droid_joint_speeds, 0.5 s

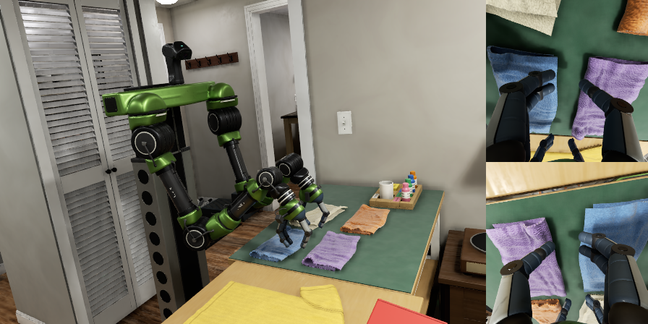R joints -18 13 118 -13 -92 -164, 540 -101 880, 1 1 -100, -100 5 -1, 36, tips 0 -27 145, 12 26 146, -12 26 147. L joints -22 14 117 -15 -93 -163, 535 72 879, 0 0 -100, 100 3 0, 36, tips 0 27 146, 12 -26 147, -12 -26 146. Torso joints 516. Base. Camera 1072 -1150 1437, -54 81 -22, 84 53 -12

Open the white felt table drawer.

[-0.02, -0.02, 0.05, -0.01, -0.03, 0.00, 0.71, 0.000, 0.000, 0.000, 0.000, 0.000, 0.000, 0.000, 0.000, 0.000, -0.01, -0.02, 0.05, -0.01, -0.03, 0.00, 0.71, 0.000, 0.000, 0.000, 0.000, 0.000, 0.000, 0.000, 0.000, 0.000, 0.000, 0.000, 0.000, 0.000]
